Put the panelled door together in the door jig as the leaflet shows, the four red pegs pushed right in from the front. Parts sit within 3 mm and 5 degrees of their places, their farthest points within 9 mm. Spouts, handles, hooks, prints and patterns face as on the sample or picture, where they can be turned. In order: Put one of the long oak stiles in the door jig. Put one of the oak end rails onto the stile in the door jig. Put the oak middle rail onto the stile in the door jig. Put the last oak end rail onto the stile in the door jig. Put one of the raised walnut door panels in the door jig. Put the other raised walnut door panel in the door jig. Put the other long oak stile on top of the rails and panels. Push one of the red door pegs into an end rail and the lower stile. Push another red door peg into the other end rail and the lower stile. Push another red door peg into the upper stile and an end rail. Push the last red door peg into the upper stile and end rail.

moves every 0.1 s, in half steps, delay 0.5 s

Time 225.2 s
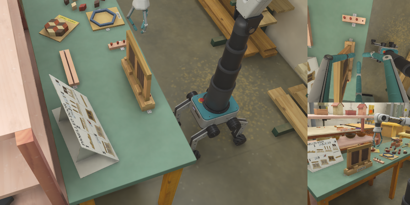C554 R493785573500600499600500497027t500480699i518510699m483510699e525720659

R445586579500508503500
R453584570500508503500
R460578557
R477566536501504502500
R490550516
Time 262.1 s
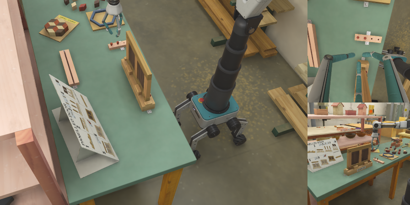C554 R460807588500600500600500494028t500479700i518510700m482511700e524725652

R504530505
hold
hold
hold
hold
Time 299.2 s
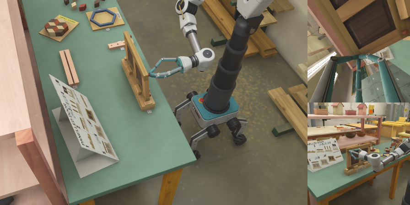C554 R510788496407507463535550421000t500493700i505502700m496501699e558774609

hold
R489500499498500501500t500507498i490496497m509496498
R498500501498500504500t500500499i497501498m501501500
R516502508498500507500t500493500i506505500m492506501
R535502513497502510500t500490500i509507500m489507501
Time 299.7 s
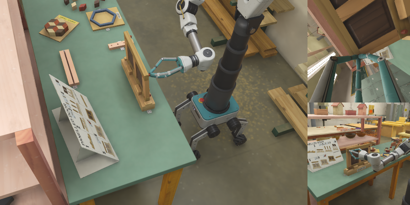C554 R510787496407508464535550421000t500493699i506501699m497501698e558774609

R551502516497500510500m488507501
R559500517496500508500i504503500m494503500
R548500516498500507500m498501500
R533500510e507504502
R519498505498500504500
hold
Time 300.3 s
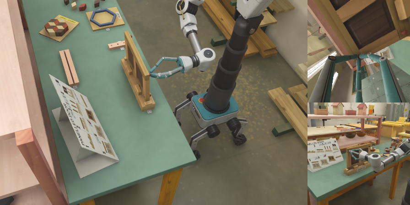C554 R512788497407505464534550420011t500487699i511506699m491506699e559775610

R504498499
hold
hold
R508496501t500494500i505503500m495503500
R517492505t500488500i510506500m490506500
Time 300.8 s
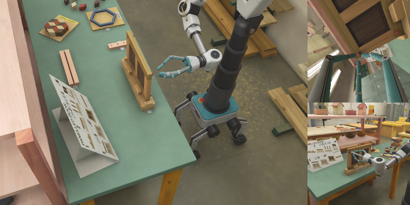C554 R521788500407500463532550420021t500483699i515508699m485509699e562777611

R531486511t500484500i514508500m486508500
R545480515t500487500i512507500m488507500
R552476518
R555474518
R553474519
R551476516e512506503
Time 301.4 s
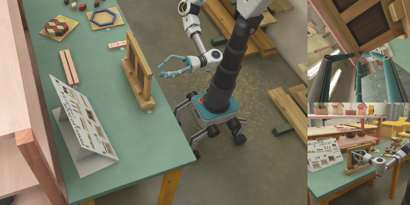C554 R522787501407500463532550419032t500477699i519511699m480511699e562777611

R541480513e507504499
R529486508
hold
hold
hold
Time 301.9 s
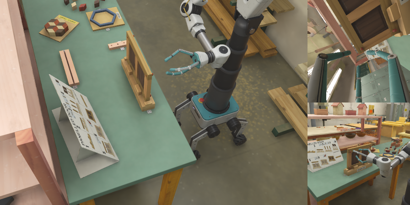C554 R532783504407500463532550419059t500464699i531518699m468518699e566779613

hold
hold
hold
hold
hold
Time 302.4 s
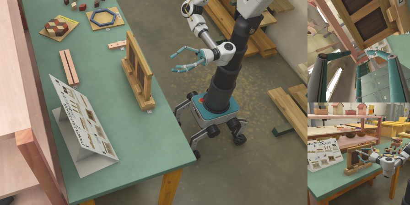C554 R537780506407500463532550419059t500464699i531518699m468518699e567780613

hold
hold
hold
hold
hold
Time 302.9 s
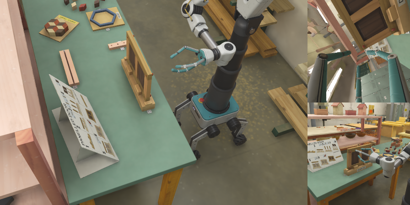C554 R537780506407500463532550419059t500464699i531518699m468518699e567780613

hold
hold
hold
hold
hold
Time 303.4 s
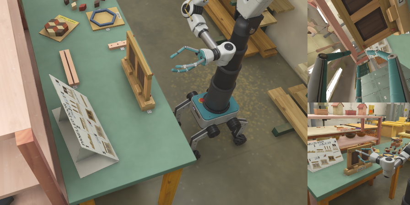C554 R537780506407500463532550419059t500464699i531518699m468518699e567780613

done
